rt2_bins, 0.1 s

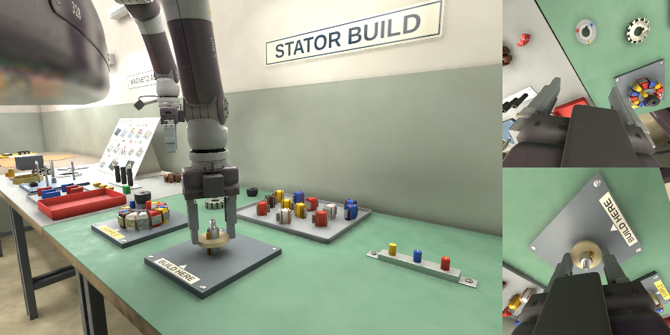R 287 201 51, 1 0 -100, -100 5 -1, 56. L 264 656 170, 0 -1 -100, -15 -99 1, 94. Base. Camera 181 -310 259, 33 93 -17, 94 -34 -2

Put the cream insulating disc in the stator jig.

0 128 128 126 128 128 128 124 128 128 128 128 128 128 0 128 128 128
